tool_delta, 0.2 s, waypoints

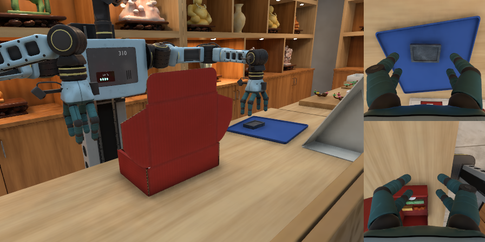R -257 191 576, 0 100 0, -60 0 80, 50, tips 18 -33 131, 19 33 131, -19 33 131, -19 -33 131. L 306 261 1024, 0 100 0, 78 0 62, 98, tips 18 57 131, 19 -57 131, -19 -57 131, -19 57 131. Base. Camera 342, -1 28 96, 100 4 0

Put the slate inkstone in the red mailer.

R501500500501500500499i500500500m500500500r500500500 L498501536500500500501t500500500i500499500m500500500r500500500 B500500500
